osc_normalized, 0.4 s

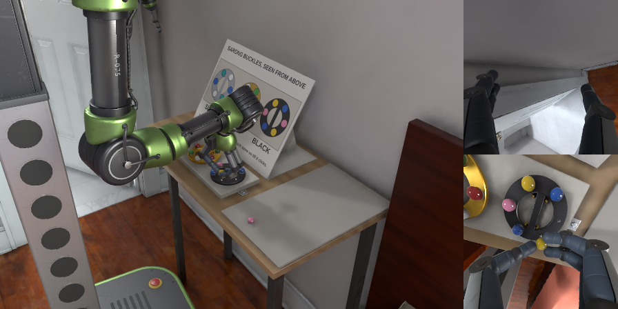R 320 -89 46, 0 0 -100, 52 -85 0, 9, tips 0 -14 129, 12 12 131, -12 11 130. L 452 762 259, 41 63 -66, -16 -66 -73, 126, tips 0 75 145, 12 -74 147, -12 -74 147. Base. Camera -102 -991 749, 38 75 -54, 89 -45 -1

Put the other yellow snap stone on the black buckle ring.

[-0.005, 0.005, -0.043, 0.000, 0.000, 0.000, 0.91, 0.000, 0.000, 0.000, 0.000, 0.000, 0.000, 0.000, 0.000, 0.000, 0.000, 0.000, 0.000, 0.000, 0.000, 0.000, -1.00, 0.000, 0.000, 0.000, 0.000, 0.000, 0.000, 0.000, 0.000, 0.000, 0.000, 0.000, 0.000]
